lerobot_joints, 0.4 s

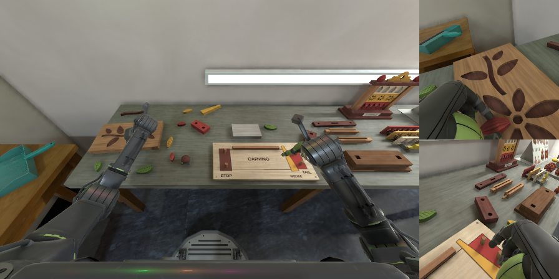R joints 12 43 -11 131 11 -107 97, 438 -340 871, 38 16 -91, 39 -92 0, 47, tips 15 4 125, 15 89 126, 6 44 74, -10 40 66, -22 39 60. L joints 37 22 -26 78 -12 -98 113, 592 367 782, 40 7 -91, 10 -99 -4, 9, tips 16 -31 124, 15 -64 126, 7 -45 63, -10 -42 56, -22 -42 51. Torso joints 363. Base. Head 0 49. Camera 100 -1 1329, 66 0 -75, 0 -100 0
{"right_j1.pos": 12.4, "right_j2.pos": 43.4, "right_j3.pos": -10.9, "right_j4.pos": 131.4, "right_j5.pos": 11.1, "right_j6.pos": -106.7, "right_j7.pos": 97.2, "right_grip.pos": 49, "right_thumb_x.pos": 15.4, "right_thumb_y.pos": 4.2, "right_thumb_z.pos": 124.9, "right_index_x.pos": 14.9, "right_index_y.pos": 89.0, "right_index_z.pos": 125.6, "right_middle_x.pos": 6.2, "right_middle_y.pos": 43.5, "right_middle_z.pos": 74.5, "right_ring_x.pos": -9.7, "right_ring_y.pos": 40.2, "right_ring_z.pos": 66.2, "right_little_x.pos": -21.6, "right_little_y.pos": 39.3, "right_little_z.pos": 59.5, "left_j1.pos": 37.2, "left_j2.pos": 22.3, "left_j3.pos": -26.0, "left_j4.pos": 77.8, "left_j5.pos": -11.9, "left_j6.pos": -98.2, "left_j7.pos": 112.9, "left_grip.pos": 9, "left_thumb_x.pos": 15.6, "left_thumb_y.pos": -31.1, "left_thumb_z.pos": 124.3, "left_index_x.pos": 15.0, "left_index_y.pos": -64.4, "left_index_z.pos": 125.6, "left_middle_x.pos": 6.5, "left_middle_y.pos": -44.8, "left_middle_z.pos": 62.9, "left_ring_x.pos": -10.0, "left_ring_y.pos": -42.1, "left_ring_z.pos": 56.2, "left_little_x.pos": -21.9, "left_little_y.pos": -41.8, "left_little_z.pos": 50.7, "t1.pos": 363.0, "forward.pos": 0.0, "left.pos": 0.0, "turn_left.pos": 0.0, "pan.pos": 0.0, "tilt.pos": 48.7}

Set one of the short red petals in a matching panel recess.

{"right_j1.pos": 12.4, "right_j2.pos": 43.5, "right_j3.pos": -10.8, "right_j4.pos": 131.5, "right_j5.pos": 11.1, "right_j6.pos": -106.7, "right_j7.pos": 97.3, "right_grip.pos": 49, "right_thumb_x.pos": 15.3, "right_thumb_y.pos": 4.4, "right_thumb_z.pos": 124.9, "right_index_x.pos": 15.2, "right_index_y.pos": 89.5, "right_index_z.pos": 125.6, "right_middle_x.pos": 6.2, "right_middle_y.pos": 43.5, "right_middle_z.pos": 74.0, "right_ring_x.pos": -9.8, "right_ring_y.pos": 40.6, "right_ring_z.pos": 66.0, "right_little_x.pos": -21.3, "right_little_y.pos": 38.5, "right_little_z.pos": 59.5, "left_j1.pos": 38.1, "left_j2.pos": 22.5, "left_j3.pos": -25.7, "left_j4.pos": 79.4, "left_j5.pos": -11.8, "left_j6.pos": -100.3, "left_j7.pos": 111.6, "left_grip.pos": 14, "left_thumb_x.pos": 15.6, "left_thumb_y.pos": -28.1, "left_thumb_z.pos": 124.3, "left_index_x.pos": 15.0, "left_index_y.pos": -67.4, "left_index_z.pos": 125.6, "left_middle_x.pos": 6.5, "left_middle_y.pos": -44.8, "left_middle_z.pos": 62.8, "left_ring_x.pos": -10.5, "left_ring_y.pos": -41.5, "left_ring_z.pos": 56.9, "left_little_x.pos": -21.5, "left_little_y.pos": -41.8, "left_little_z.pos": 50.5, "t1.pos": 363.0, "forward.pos": 0.0, "left.pos": 0.0, "turn_left.pos": 0.0, "pan.pos": 0.0, "tilt.pos": 48.7}
